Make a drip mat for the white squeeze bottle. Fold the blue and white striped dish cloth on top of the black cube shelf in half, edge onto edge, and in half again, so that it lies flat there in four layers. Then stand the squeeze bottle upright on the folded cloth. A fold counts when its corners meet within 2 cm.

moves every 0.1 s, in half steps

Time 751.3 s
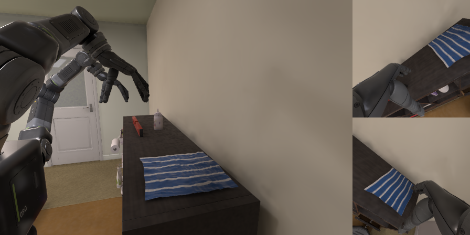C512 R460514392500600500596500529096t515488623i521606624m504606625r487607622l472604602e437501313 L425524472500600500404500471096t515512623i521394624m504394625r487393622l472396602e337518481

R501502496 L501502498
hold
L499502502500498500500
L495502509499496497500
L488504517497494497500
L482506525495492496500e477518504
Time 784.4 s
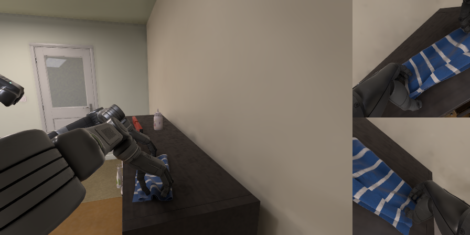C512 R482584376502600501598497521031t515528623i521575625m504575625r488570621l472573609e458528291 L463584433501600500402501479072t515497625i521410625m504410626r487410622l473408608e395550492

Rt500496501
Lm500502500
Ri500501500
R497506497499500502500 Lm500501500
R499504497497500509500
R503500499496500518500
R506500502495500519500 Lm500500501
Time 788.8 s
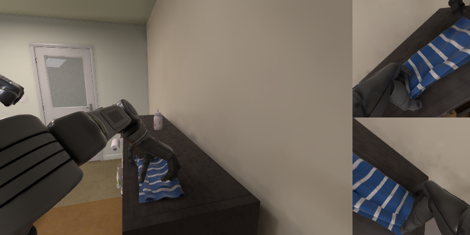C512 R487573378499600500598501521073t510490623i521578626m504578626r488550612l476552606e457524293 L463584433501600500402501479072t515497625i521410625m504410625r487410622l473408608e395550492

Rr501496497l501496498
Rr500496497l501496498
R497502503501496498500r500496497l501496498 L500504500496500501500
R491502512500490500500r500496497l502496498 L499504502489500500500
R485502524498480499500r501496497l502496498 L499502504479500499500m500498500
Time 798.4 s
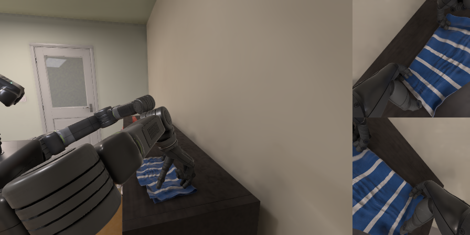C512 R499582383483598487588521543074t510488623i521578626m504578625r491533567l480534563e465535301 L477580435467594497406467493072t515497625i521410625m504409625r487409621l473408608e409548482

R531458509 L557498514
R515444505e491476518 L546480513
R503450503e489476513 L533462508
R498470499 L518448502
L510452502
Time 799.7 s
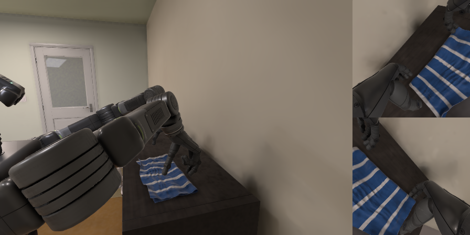C512 R503571384483598487588521543074t510488623i521578626m504578625r491533567l480534563e463531305 L487570438467595498406467493072t515497625i521410625m504409625r487409621l473408608e415543475

hold
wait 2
R497486486t505510502i500517500m500517500r498516539l500504527 L496500499499506497500t500496500i500506500m500506500r501506500l500505501
R496472469t505505502i500523500m500523500r496566555l495531547 L492500497498514495500t500490500i500512500m500511500r500512500l500511501
R493454442503500499500t504497499i500522498m500524499r494571544l489568534 L489502496496526494500t500489500i500512500m500512500r500512500l500513500
R487452419503500497500i500512498r499548512l492559512 L486502493496532492500t500490500i500512500m500512500r500512500l500511500
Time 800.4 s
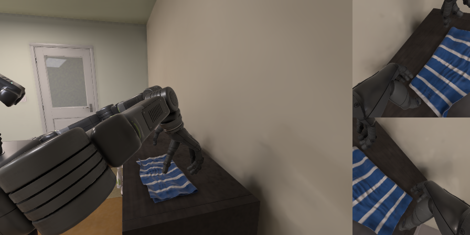C512 R502567379483598488588520543093t515493624i521600626m504600626r486588624l474567610e462530301 L486570438470595499405470502053t515488625i521421625m504419625r487420621l473419609e414545477

R481458400505500493500t500495499r501517498l497536494 L484502492495538492500t500490500i500511500m500512500r500511500l500510500e484512520
R475470389505500491500r502508498l501512495 L482500491495540492500t500490500i500505500m500505500r500505500l500505500e485508518
R472478383508498490500l501506497 L481502495495540492500t500495500m500502500r500504500l500503500
R471482381508498490500 L481502495493540489500t500497499i500504499m500503499l500501500
R473484382508498490500e446532391 L482504496493540491500t500498500i500502500m500503500
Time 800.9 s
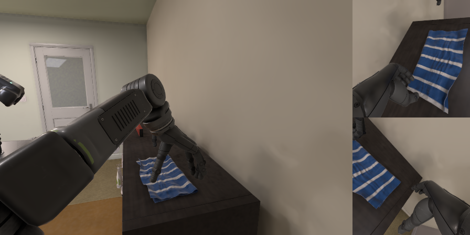C512 R498560356490599493589513544096t515488623i521606624m504606625r488607621l472604603e454533275 L483570437476597503408476530033t515477625i521430625m504429625r487430622l473428609e410548481

R472484383506500489500 L482502496493542491500t500497500m500501500
R474484390506500489500 L482502496495540492500t500493499i500502500m500501500
R476484397506500489500 L482502496493540489500t500499500i500500501
R479488418505500493500 L482502496493540491500i500499500
R483492441504500495500 L482504498493540491500i500499500
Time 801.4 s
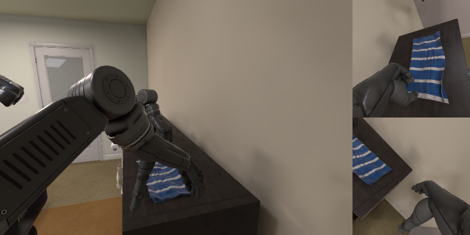C512 R492555328499600499589501545096t515488623i521606624m504606625r488607621l472603603e441543254 L479570435486599505423486563026t515473624i521432626m504432625r487431622l473429609e408553485

R490496469 L482502498495540492500
L482504498495540492500
L482504498495540492500
L483504500493540491500e496512505
L484502498493538491500
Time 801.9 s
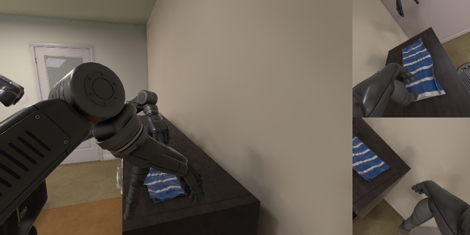C512 R491555324500600500589500545096t515488623i521606624m504606625r488607621l472603603e439545252 L476571434495600503448495585027t515474624i521432625m504432625r487431622l473429609e408558486

L484502498495536492500
L486502497496530494500
L488502498498522495500
hold
hold
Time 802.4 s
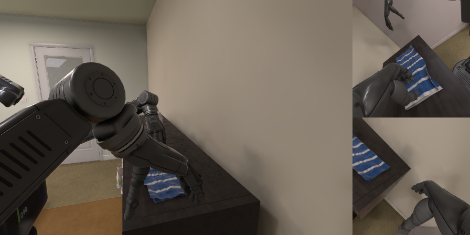C512 R491555324500600500589500545096t515488623i521606624m504606625r488607621l472603603e439545252 L474571434501600500468500595027t515474624i521432625m504432625r487431622l473429609e408560486

L497502501
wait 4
R497500503 L497500503
hold
hold
L496502501
hold
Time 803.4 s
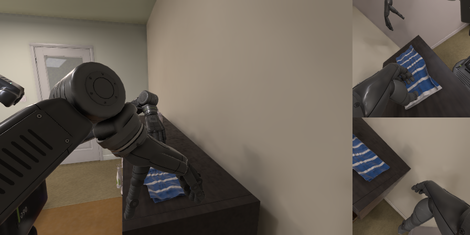C512 R491555325500600500589500545096t515488623i521606624m504606625r488607621l472603603e439545252 L473571434500600500467500595027t515474624i521432625m504432625r487431622l473429609e408560487

hold
L498516499
L498532499
L499548497
L499552497
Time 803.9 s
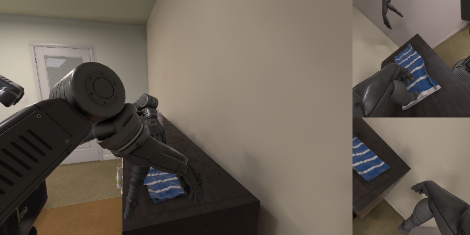C512 R491555325500600500589500545096t515488623i521606624m504606625r488607621l472603603e439545252 L473575434500600500467500594027t515474624i521432625m504432625r487431622l473429609e407563487

L499546497
L498536499
L497526501
L497524501
L497516501e494498504
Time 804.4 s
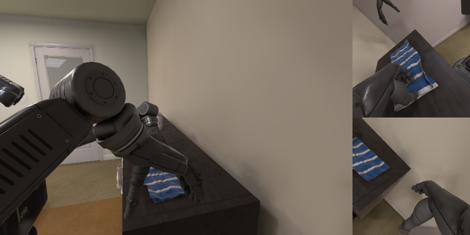C512 R491555325500600500589500545096t515488623i521606624m504606625r488607621l472603603e439545252 L474584433500600500467500594027t515474624i521432625m504432625r487431622l473429609e406567489

Re496494499 Lm500499500e497496501
hold
hold
R499504502
L498508499t500495500i500505500m500504500r500505500l500505500
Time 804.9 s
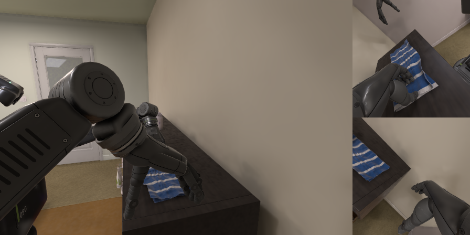C512 R491555325500600500589500545096t515488623i521606624m504606625r488607621l472603603e438544252 L473584433501600500467500594027t515474624i521432625m504432625r487431622l473429609e405566489

L499508497
L500508494i500505500m500504500r500505500l500505500
L502508494t501495500i500505500m500504500r500505500l500505500
L503508492t501495500i500505500m500504500r500505500l500505500
L502508494t501495500i500505500m500504500r500505500l500505500
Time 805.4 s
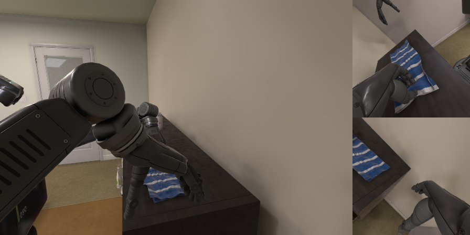C512 R491555325500600500589500545096t515488623i521606624m504606625r488607621l472603603e438544252 L474583432501600500467500594015t514469625i521439626m504438625r487439622l472437609e406566488

L500508494t501494500i500506500m500505500r500505500l500505500
L502508494t500494500i500505500m500504500r500505500l500505500
L502508494t500494499i500506499m500505500r500505500l500505500
L502508494i500507499m500505500r500505500l500505500
L500508494t501498499m500505500r500505500l500506500
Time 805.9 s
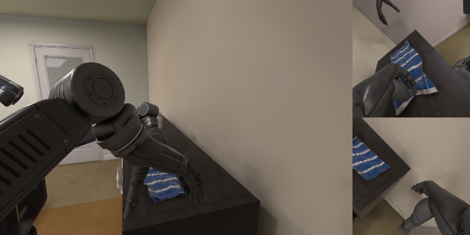C512 R491555325500600500589500545096t515488623i521606624m504606625r488607621l472603603e438544252 L474583430501600500467500594004t514465625i521446626m504445625r487447622l472445609e407566488

Li500506499m500505500r500506500l500506500
L498502499t501499500i500505499m500505500
L498494499m500505500
L498484499t501493498i500502499m500501499
L499474497t502488497i499505498m500502498
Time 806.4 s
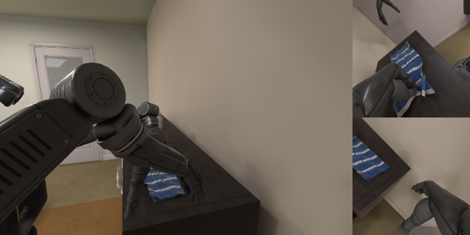C512 R491555325500600500589500545096t515488623i521606624m504606625r488607621l472603603e438544252 L475583430500600500467500595000t514466625i521451625m504451626r487453622l472451609e408566487

L499472497t502484495i499506497m501503498
L499474497
L498482499
hold
hold
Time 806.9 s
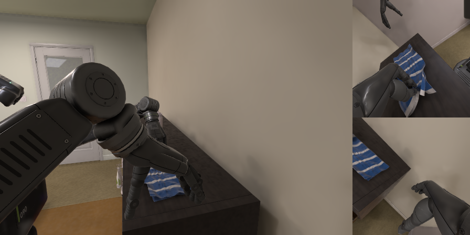C512 R491555325500600500589500545096t515488623i521606624m504606625r488607621l472603603e438544252 L475577429500600500467500594000t514465625i521452625m505451625r487453622l472451609e409563486

hold
L502488488
L508474473
L515456454
L519448441e539458457
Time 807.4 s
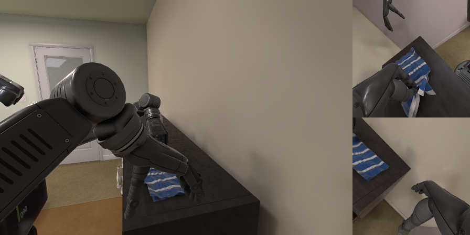C512 R491555325500600500589500545096t515488623i521606624m504606625r488607621l472603603e438544252 L477571424500600500467500595000t514466625i521452625m505451625r487453622l472451609e413560483

L525446426e543452447
L528456417
L531480409
L532500407
L532522407
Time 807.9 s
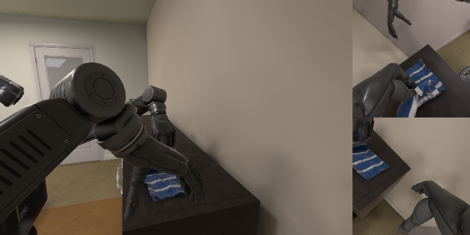C512 R491555324500600500589500545096t515488623i521606624m504606625r488607621l472603603e438544252 L484564405500600500467500595000t514466625i521452625m505451625r487453622l472451609e424552469

L531532415e538502443
L524536428e530506453
L519536443e522504463
L514534456
L512534466
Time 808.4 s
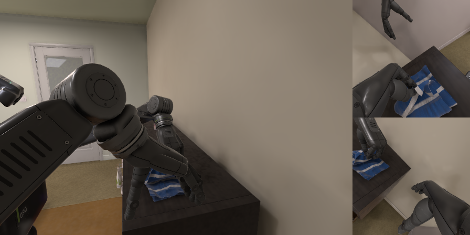C512 R492555324500600500589500545096t515488623i521606624m504606625r488607621l472603603e438544252 L491573387500600501467499594000t514466625i521452625m505451625r487453622l472451609e431554458

L508534473
L506538477
L504540482
L504534484
L502524490
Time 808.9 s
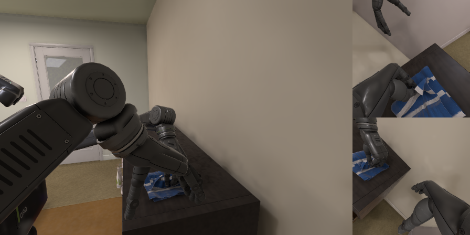C512 R492555324500600500589500545096t515488623i521606624m504606625r488607621l472603603e438544252 L493581382500600500467500594000t514466625i521452625m505451625r487453622l472451609e433558455

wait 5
L497500503
hold
hold
hold
Lt502486496i500504498m500501499r500499500l500499500
Lt501493498i500497500m499495500r500493500l499495500
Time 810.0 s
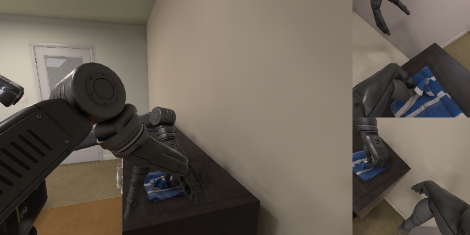C512 R491555324500600500589500545096t515488623i521606624m504606625r488607621l472603603e438544252 L493581382500600500467500594000t514465625i521452625m505451625r487453622l472451609e433559455

Lt501500499i500489501m499489500r500488500l500487500
Lt501503499i500486501m500488500
Lt501506500i500484500r500491500
Lt500504500i500494499l501495500
hold
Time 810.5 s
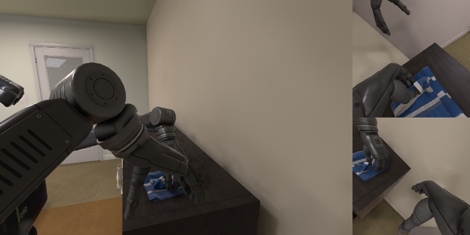C512 R492555324500600500589500545096t515488623i521606624m504606625r488607621l472603603e438544252 L493581382500600500467500594017t515469624i521436626m504438625r487438622l472437609e433559455

Li500502500
hold
hold
L497490501
L497472501
L488454510
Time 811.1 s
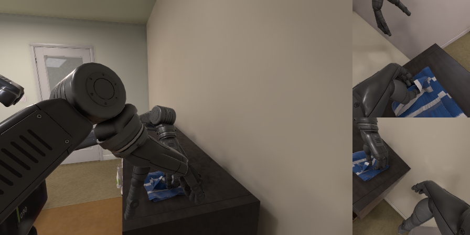C512 R492555325500600500589500545096t515488623i521606624m504606625r488607621l472603603e438544252 L493579382500600500467500594016t515469624i521438626m504438625r487438622l473435609e433558454

L476446525
L457456548e473478545
L441474568e463492567
L438492571e455502575
L448498560e464508559
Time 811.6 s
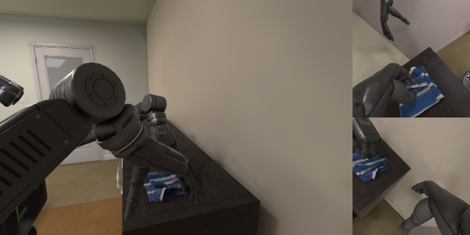C512 R491555325500600500589500545096t515488623i521606624m504606625r488607621l472603603e438544252 L483571393501600500467500594016t515469624i521438626m504438625r487438622l473435609e427555465

L465498536e477502534
L483500517e491502514
Le497498503
L497502501
L497502501
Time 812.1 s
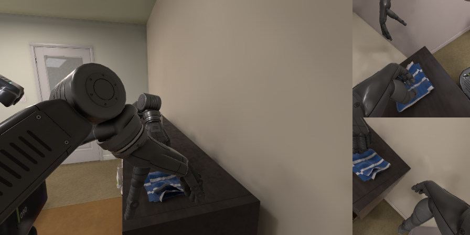C512 R492555324500600500589500545096t515488623i521606624m504606625r488607621l472603603e438545252 L479571397500600500467500595016t515469624i521438626m504438625r487438622l473435609e424555470

hold
hold
hold
hold
Lt504498501i500495501m500499501
Lt527486497i502474501m499487505r500494501l499499500
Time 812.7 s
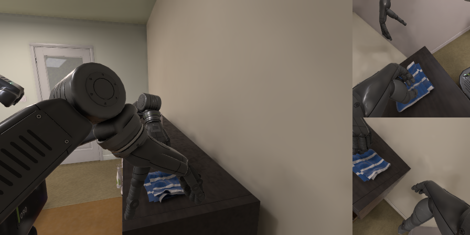C512 R491555324500600500589500545096t515488623i521606624m504606625r488607621l472603603e438545252 L479571397500600500467500594018t518468625i521434626m504436626r487437622l473435609e424555470

Lt545469485i503448492m499454504r499479503l497492500
Lt544453469i504437479m500429489r497450498l492472497
Lt519447458i504451474m501435478r496431479l488456486
Lt494457465i502473480m501459475r497449478l491460481
Lt489477481r499476483l495474482
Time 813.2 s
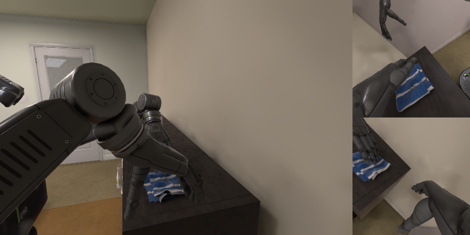C512 R491555324500600500589500545096t515488623i521606624m504606625r488607621l472603603e438545252 L479571397500600500467500594031t563401578i526360600m504352608r483363605l460387594e424555470

Lt493493495i500499499m500494494
Lt499500500i499517511m500508506r500502501
Lt502503502i498541513m500533515r501520511l502508505
Lt503504503i497550504m501553510r503543511l506527511
Lt505505503i498538494m501548499r503550500l507541505
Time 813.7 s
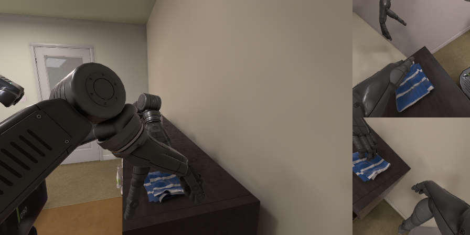C512 R491555324500600500589500545096t515488623i521606624m504606625r488607621l472603603e438545252 L479571397500600500467500594000t561402578i523408611m505395619r485395615l464401598e424555470

Li499518494m500528494r502537491l506537496
Li500507496r501517492l503521493
Lm500506497
Ll501503499
L500502494501502498500
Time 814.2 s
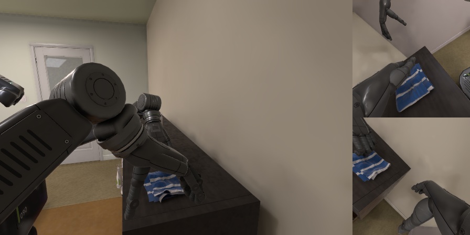C512 R491555324500600500589500545096t515488623i521606624m504606625r488607621l472603603e438545252 L479571397500600500467500594000t564404580i523420605m505416611r487422606l469431592e424555470

L507504481503502492500
L516506463504502482500
L523510442507502475500
L530512428510502467500
L534514419510502465500
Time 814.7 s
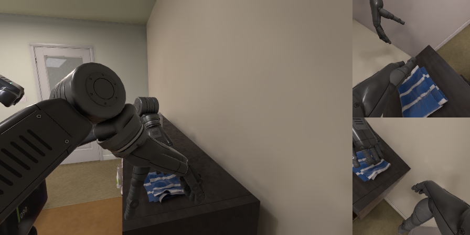C512 R491555324500600500589500545096t515488623i521606624m504606625r488607621l472603603e438545252 L486572386518598506469500595000t564404580i523420605m505416611r487422606l468431591e427554464

L533514422511504464500e524482451
L529518432510504465500e516482461
L522530451508502473500e512492473
L513548471e509514488
L504554489500500494500e507526498
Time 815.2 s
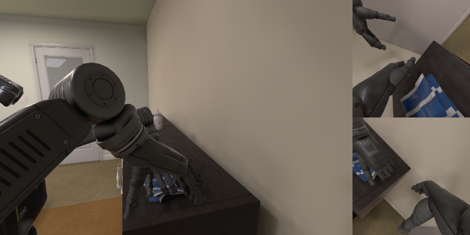C512 R491555324500600500589500545096t515488623i521606624m504606625r488607621l472603603e438544252 L492578373537592512471500596000t564404580i523420605m505416611r487422606l468431591e431552456

L499552502
L497544508
L496534511
L495524509
hold
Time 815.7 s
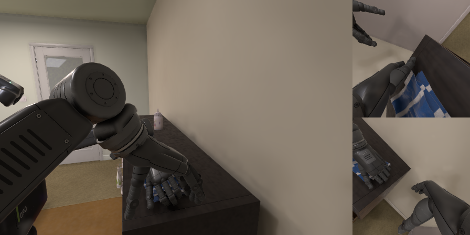C512 R491555325500600500589500545096t515488623i521606624m504606625r488607621l472603603e438544252 L492587374538592511471500596000t564404580i523420605m505416611r487422606l468431591e431558458

hold
hold
L497502509
L495502519
L493500525
L492498523
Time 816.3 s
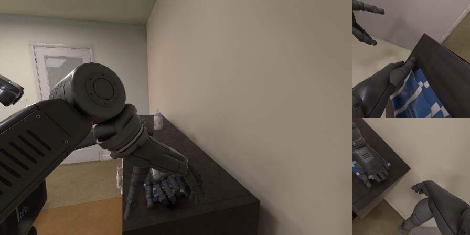C512 R491555324500600500589500545096t515488623i521606624m504606625r488607621l472603603e438544252 L492588376538592511471500596000t564404580i523420605m505416611r487422606l468431591e430559460

L493498519
L494496517
L492496516
L490498516
L491500512
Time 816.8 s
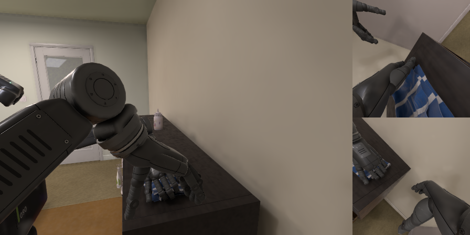C512 R491555324500600500589500545096t515488623i521606624m504606625r488607621l472603603e438544252 L491587380538592511471500596000t564404580i523420605m505416611r487422606l468431591e429559464

hold
hold
hold
L492500499
L484500498
L480500497
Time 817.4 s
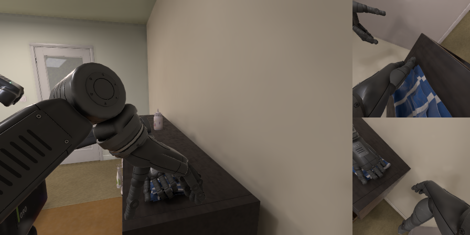C512 R492555324500600500589500545096t515488623i521606624m504606625r488607621l472603603e438544252 L489587380538592511471500596000t564404580i523420605m505416611r487422606l468431591e428559464

L478502496
L480502497
L478502496
L480500497
L480500497
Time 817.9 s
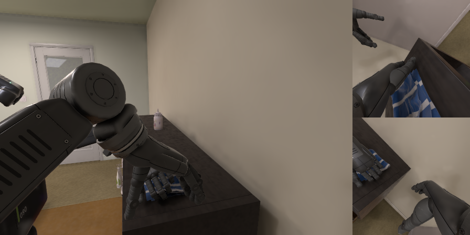C512 R491555324500600500589500545096t515488623i521606624m504606625r488607621l472603603e438544252 L485587379538592511471500596000t564404580i523420605m505416611r487422606l468431591e427558465

L487502500
hold
L497502501
hold
hold
L493502495
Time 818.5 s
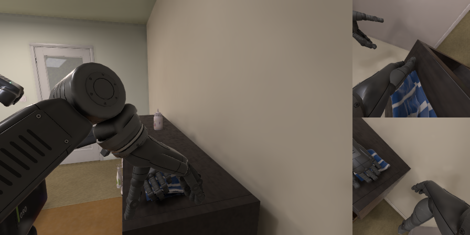C512 R491555324500600500589500545096t515488623i521606624m504606625r488607621l472603603e438544252 L483587379538592511471500596000t564404580i523420605m505416611r487422606l468431591e427558466

L487502489e502488494
L484502486
L484502486
L486502486
L484502486
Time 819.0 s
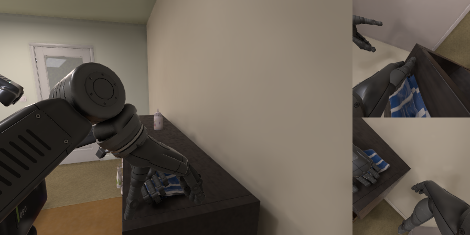C512 R491555324500600500589500545096t515488623i521606624m504606625r488607621l472603603e438544252 L481587375538592511471500596000t564404580i523420605m505416611r487422606l468431591e428557464

L487500483
L489496479
L493482478
L495464483
L499438497499500502500
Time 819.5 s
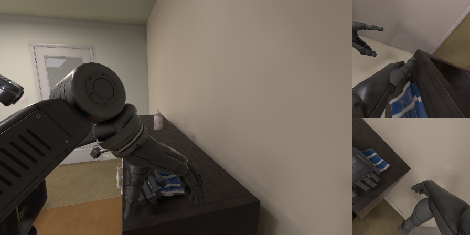C512 R491555324500600500589500545096t515488623i521606624m504606625r488607621l472603603e438544252 L479584371538592512471500596000t564404580i523420605m505416611r487422606l468431591e429554461

L500422517499498504500
L498432557497490509500
L493454595492482516500e461484554
L490474620491478520500
L490480626491476520500
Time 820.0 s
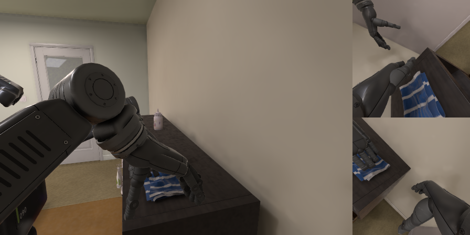C512 R491555324500600500589500545096t515488623i521606624m504606625r488607621l472603603e439545252 L478570385528595511462501592000t564404580i523420605m505416611r487422606l468431591e423549468

L490482622491478520500
L490484614491478520500
L493486589494484517500
L494490564496488511500e471494526
L496496535e485492512
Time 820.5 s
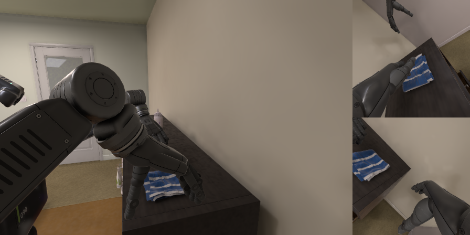C512 R491555325500600500589500545096t515488623i521606624m504606625r488607621l472603603e438545252 L476566409513599507448501585000t564404580i523420605m505416611r487422606l468431591e413552480

hold
hold
hold
L497502501500500500500
R494506511500498500500
